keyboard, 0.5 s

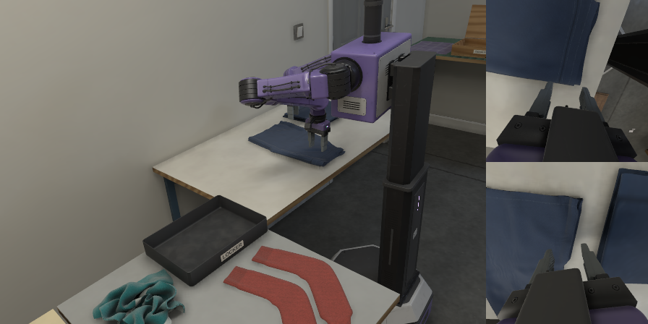R 181 818 2049, -3 100 3, 51 -1 86, 54. L 242 808 1637, -1 100 6, 70 5 -71, 54. Base. Camera 900, -5 46 89, 100 10 0

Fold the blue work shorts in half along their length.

R> d38 r6 s60 q14
